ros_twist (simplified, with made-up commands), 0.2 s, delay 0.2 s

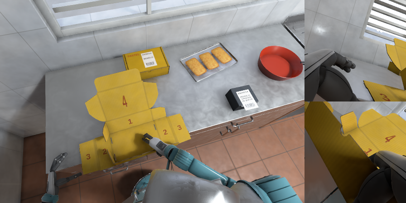R 315 -18 902, 18 16 -97, 83 51 24, 96, tips 16 -8 123, 21 106 124, 4 106 125. L 327 377 922, 51 -79 -34, -85 -39 -36, 96, tips 16 12 123, 21 -105 125, 4 -107 125. Base. Camera 147 39 1777, 43 -13 -89, -26 -97 1

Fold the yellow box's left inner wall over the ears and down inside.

right_twist: {linear: {x: 0.000, y: 0.000, z: 0.000}, angular: {x: 0.00, y: 0.00, z: 0.00}}
right_gripper: {position: 0.084}
right_thumb: {thumb_x: 0.000, thumb_y: 0.000, thumb_z: 0.000}
right_index: {index_x: 0.000, index_y: 0.000, index_z: 0.000}
right_middle: {middle_x: 0.007, middle_y: 0.001, middle_z: 0.002}
left_twist: {linear: {x: 0.044, y: -0.056, z: 0.041}, angular: {x: -0.29, y: -0.07, z: -0.01}}
left_gripper: {position: 0.096}
left_thumb: {thumb_x: 0.000, thumb_y: 0.000, thumb_z: 0.000}
left_index: {index_x: 0.000, index_y: 0.000, index_z: 0.000}
left_middle: {middle_x: 0.000, middle_y: 0.000, middle_z: 0.000}
cmd_vel: {linear: {x: 0.000, y: 0.000}, angular: {z: 0.00}}
